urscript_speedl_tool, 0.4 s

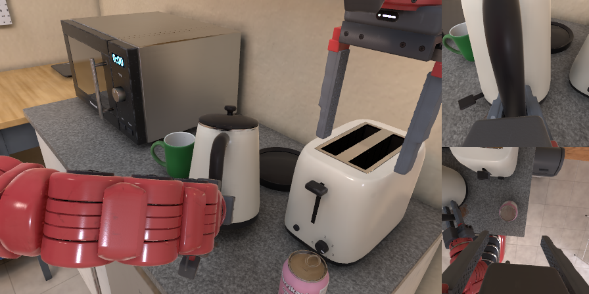R 154 167 303, 0 100 0, 65 0 -76, 80. L 3 389 470, 14 58 81, 98 0 -18, 23. Camera 490, 1 50 86, 100 -3 0

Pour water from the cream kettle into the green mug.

speedl(in_tool([0.000, 0.000, 0.000, 0.00, 0.00, 0.00]), a=5) # right
rq_move(0) # right
speedl(in_tool([-0.047, 0.002, 0.005, 0.00, 0.00, 0.00]), a=5) # left
rq_move(255) # left
